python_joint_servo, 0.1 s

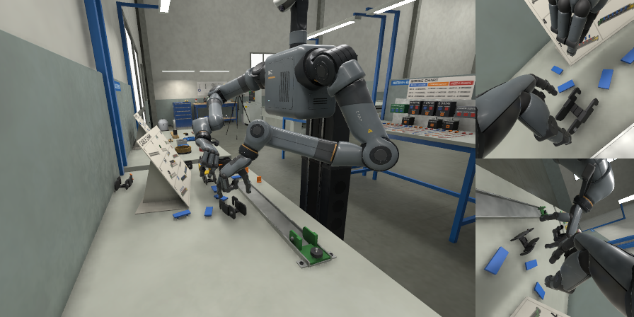R joints 48 62 -79 125 72 -19 -50, 436 14 125, 38 34 -86, -33 92 21, 14, tips 17 25 124, 25 67 125, 6 44 75, -13 40 66. L joints -19 29 -37 136 -6 -76 35, 366 143 87, -10 0 -99, -99 12 10, 54, tips 17 2 124, 28 -94 125, 6 -44 75, -13 -40 66. Torso joints 787. Base. Camera 580 837 410, -30 -91 -27, -95 32 -3
right.servo_j([0.841, 1.074, -1.384, 2.189, 1.256, -0.326, -0.865])
right.gripper.move(0.014)
right.move_thumb(0.017, 0.025, 0.124)
right.move_index(0.025, 0.067, 0.125)
right.move_middle(0.006, 0.044, 0.075)
right.move_ring(-0.013, 0.040, 0.066)
left.servo_j([-0.338, 0.507, -0.639, 2.373, -0.101, -1.334, 0.611])
left.gripper.move(0.054)
left.move_thumb(0.017, 0.002, 0.124)
left.move_index(0.028, -0.094, 0.125)
left.move_middle(0.006, -0.044, 0.075)
left.move_ring(-0.013, -0.040, 0.066)
torso.move(0.787)
base.move(0.000, 0.000, 0.000)

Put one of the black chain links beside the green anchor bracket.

right.servo_j([0.841, 1.073, -1.384, 2.188, 1.257, -0.326, -0.866])
left.servo_j([-0.388, 0.333, -0.762, 2.273, -0.493, -1.380, 0.902])
left.move_index(0.028, -0.093, 0.125)
left.move_middle(0.006, -0.044, 0.074)
